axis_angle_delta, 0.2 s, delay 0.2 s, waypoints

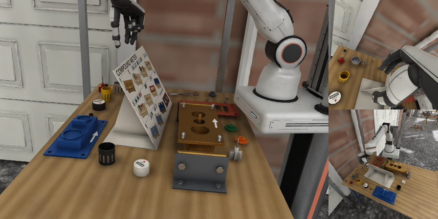R 655 -193 297, -1 0 -100, -51 -86 0, 70, tips 22 21 177, 34 112 178, 9 112 178, -14 57 93, -30 55 84. Base. Camera 647 993 516, -13 -91 -40, -99 12 6

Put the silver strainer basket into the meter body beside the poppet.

position: 1.5 -9.3 -3.7; rotation: -0.79 -0.59 -0.16 0.7; gripper: 6.9; thumb: 0.0 0.0 0.0; index: 0.0 0.0 0.0; middle: 0.0 0.0 0.0; ring: 0.0 0.0 0.0; little: 0.0 0.1 -0.1
base: -0.1 0.0 0.0
